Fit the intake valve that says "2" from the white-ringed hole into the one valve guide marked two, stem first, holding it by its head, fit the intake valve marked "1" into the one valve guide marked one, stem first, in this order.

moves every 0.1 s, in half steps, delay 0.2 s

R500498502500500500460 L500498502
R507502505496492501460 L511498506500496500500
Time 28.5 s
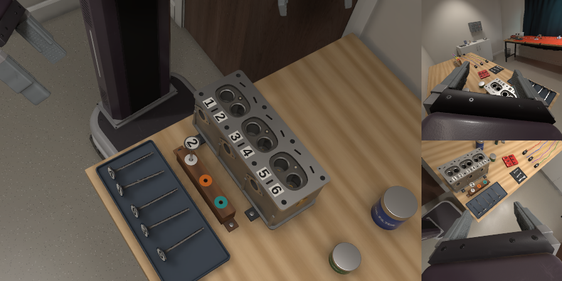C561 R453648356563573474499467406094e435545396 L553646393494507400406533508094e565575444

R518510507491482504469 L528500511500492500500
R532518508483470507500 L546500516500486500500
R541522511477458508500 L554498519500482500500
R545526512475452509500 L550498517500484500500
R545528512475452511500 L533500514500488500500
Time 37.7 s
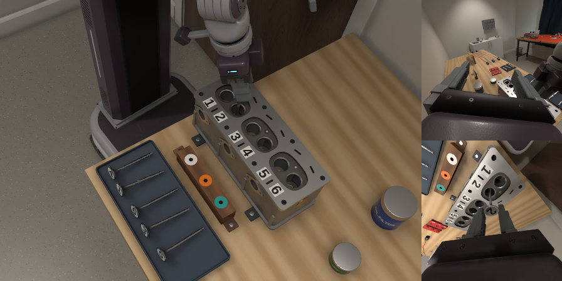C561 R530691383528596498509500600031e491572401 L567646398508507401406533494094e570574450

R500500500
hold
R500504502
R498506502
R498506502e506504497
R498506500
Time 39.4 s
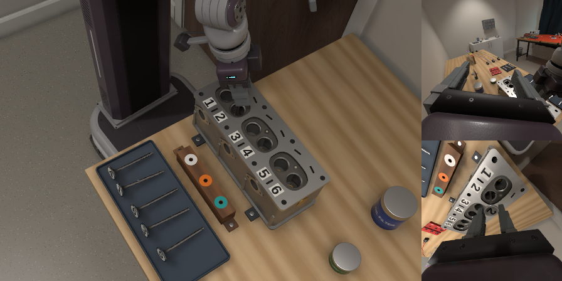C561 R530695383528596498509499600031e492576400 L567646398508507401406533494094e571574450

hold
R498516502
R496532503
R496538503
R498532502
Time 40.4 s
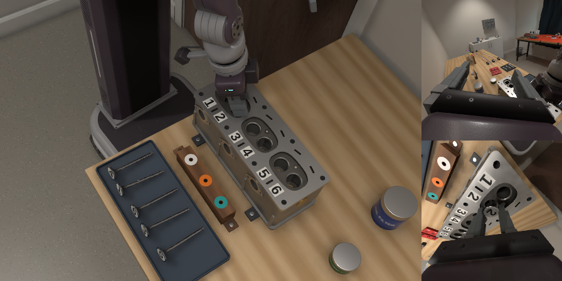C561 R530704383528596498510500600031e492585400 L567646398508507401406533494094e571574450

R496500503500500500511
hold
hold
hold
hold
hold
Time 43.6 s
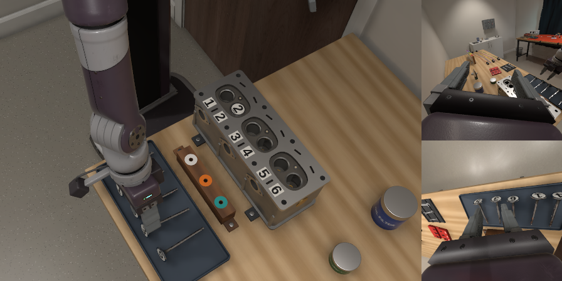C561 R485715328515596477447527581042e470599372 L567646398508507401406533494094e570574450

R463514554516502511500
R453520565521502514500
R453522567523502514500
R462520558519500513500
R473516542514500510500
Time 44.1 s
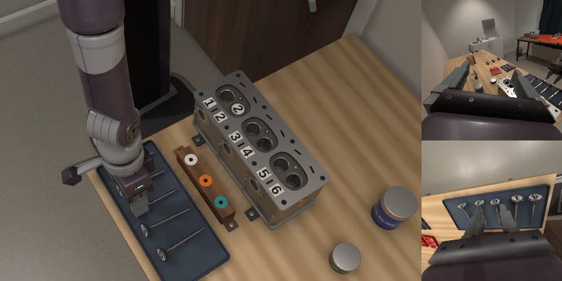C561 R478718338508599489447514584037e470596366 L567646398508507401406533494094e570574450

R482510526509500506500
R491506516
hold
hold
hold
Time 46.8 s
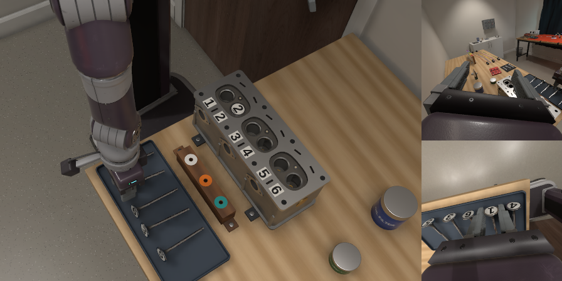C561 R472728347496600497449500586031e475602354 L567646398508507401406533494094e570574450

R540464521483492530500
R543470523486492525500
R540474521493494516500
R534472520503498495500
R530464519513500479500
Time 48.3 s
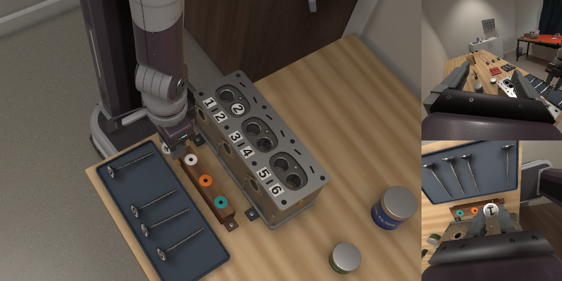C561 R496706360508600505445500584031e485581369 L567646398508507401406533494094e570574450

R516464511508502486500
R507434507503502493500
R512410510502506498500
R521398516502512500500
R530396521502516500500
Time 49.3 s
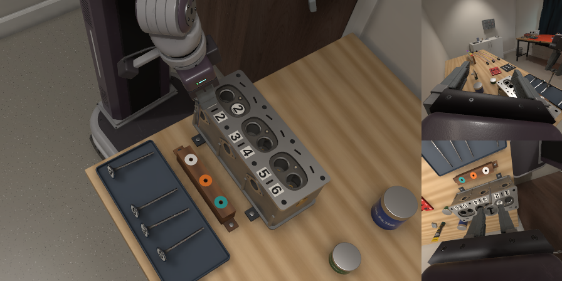C561 R509674369527596511458501591031e479555388 L567646398508507401406533494094e570574450

R512488510
R503494504500502500500
hold
hold
hold
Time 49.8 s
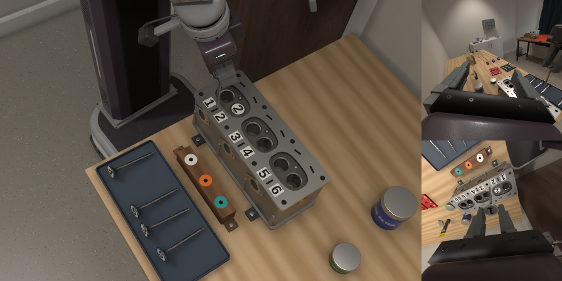C561 R517666374528596509469500595031e481550395 L567646398508507401406533494094e570574450

R504510520
R511522539
R518534554
R522542565500500502500
R522550567
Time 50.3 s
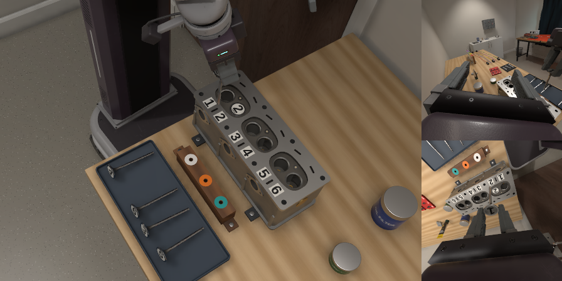C561 R519668378528596509469500595031e483552396 L567646398508507401406533494094e570574450

R519554560500500502500
R508556535
R501558516
R499544504
R498526500
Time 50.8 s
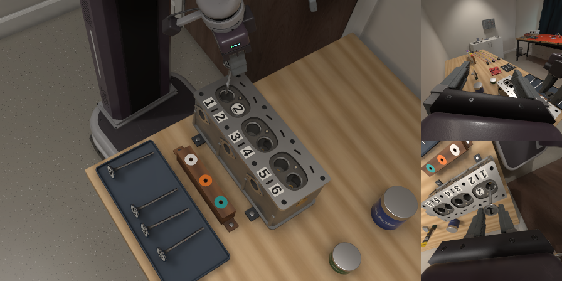C561 R524683392526596509469499595031e490563401 L567646398508507401406533494094e570574450

R498514500
R498510502
hold
hold
hold
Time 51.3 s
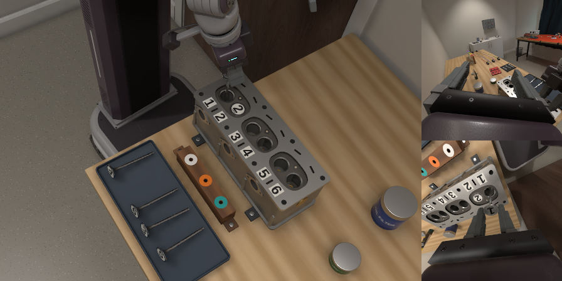C561 R525690392526596509469499595031e491570401 L567646398508507401406533494094e570574450

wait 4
R500500500
hold
R500502500
R500506500
R498508500
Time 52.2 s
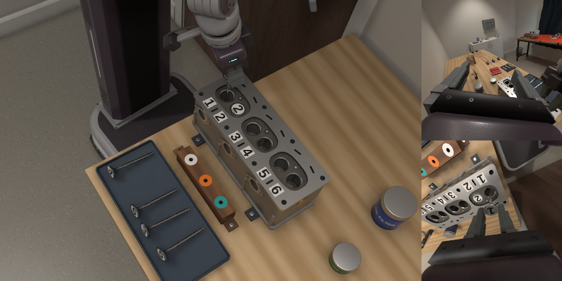C561 R525691392526596509469499595031e491571401 L567646398508507401406533494094e570574450

R498506500
hold
hold
hold
R498500502
R496502503
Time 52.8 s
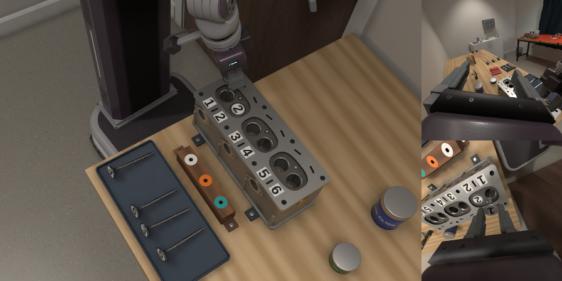C561 R525693392526596509469499595031e491573401 L567646398508507401406533494094e570574450

R496506503
R498510502
R498512502
R498510500
R496506501
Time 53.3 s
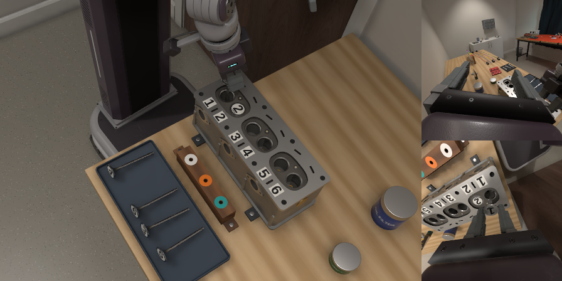C561 R525695392526596509469500595031e491574401 L567646398508507401406533494094e570574450

hold
hold
R498516502
R498532502
R496534503
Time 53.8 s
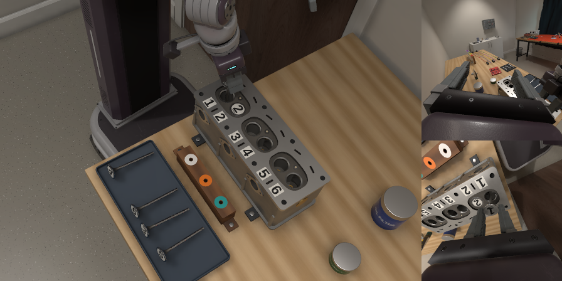C561 R525696392527596509469500595031e491576400 L567646398508507401406533494094e570574450

R496528501
R496518503
R496508503
hold
hold
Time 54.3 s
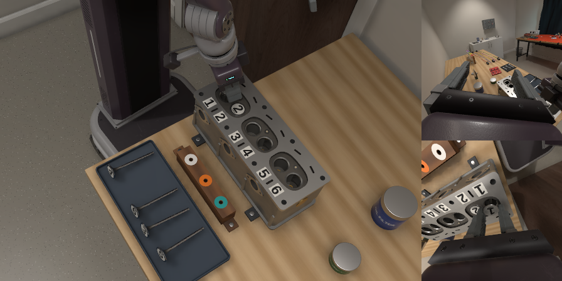C561 R525704392527596509469500595031e492583400 L567646398508507401406533494094e570574450

R496500503500500500511
hold
hold
R500498500
hold
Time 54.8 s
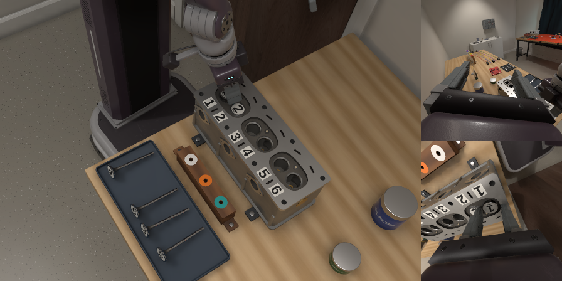C561 R525704392527596509469500595042e492583400 L567646398508507401406533494094e570574450

hold
hold
R498478500498500500540
R496452501498500500540
R489428504494502499535
R481414508487502498500
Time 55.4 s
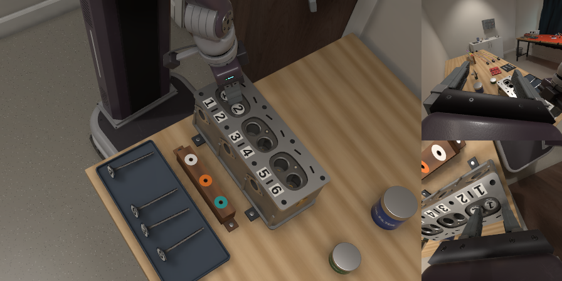C561 R525704392526596509469500595044e492582401 L567646398508507401406533494094e570574450

R479414508486504499500
R479428508486504499500
R483448507489502498500
R489468504494502499500
R494486501
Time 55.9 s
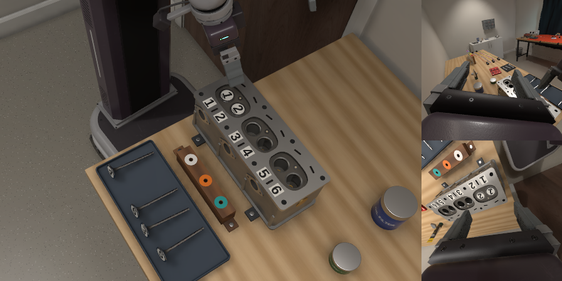C561 R521684394528596499472509596094e481563410 L567646399508507401406533494094e570574450

hold
hold
hold
hold
hold
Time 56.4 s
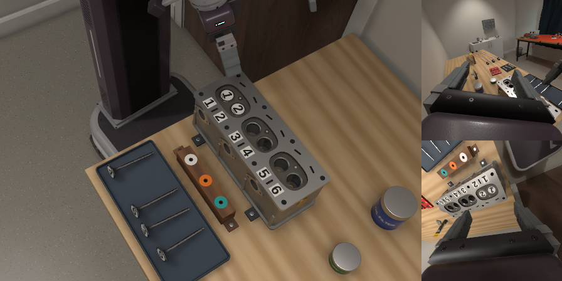C561 R519678394529596494473514595094e479560412 L567646398508507401406533494094e570574450

hold
hold
hold
hold
hold
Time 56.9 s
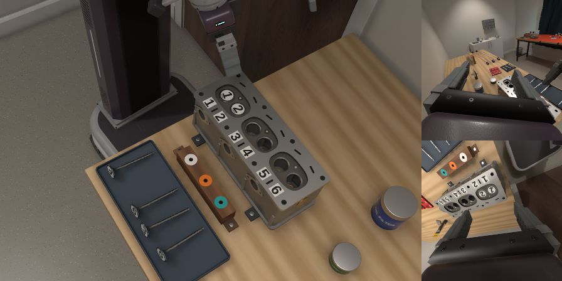C561 R519678394528596494473514595094e479560412 L567646398508507401406533494094e570574450

hold
hold
hold
hold
hold
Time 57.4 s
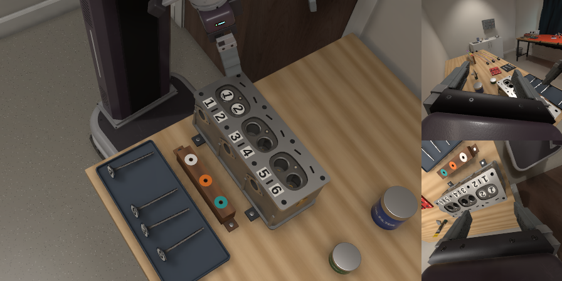C561 R519678394528596494473514595094e479560412 L567646398508507401406533494094e570574450

done
